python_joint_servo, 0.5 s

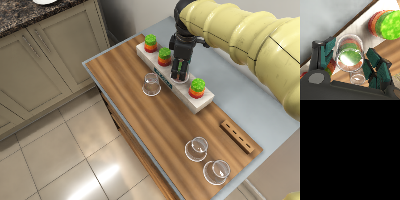R joints 132 18 38 88 -44 -65 -56, 820 -104 997, -1 -1 -100, -100 -9 1, 74. Torso joints 552. Camera 360 -203 1566, 44 23 -87, 41 -91 -3
arm.servo_j([2.304, 0.319, 0.660, 1.534, -0.763, -1.128, -0.977])
arm.gripper.move(0.074)
torso.move(0.552)

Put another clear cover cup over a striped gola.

arm.servo_j([2.390, 0.367, 0.658, 1.589, -0.748, -1.174, -0.984])
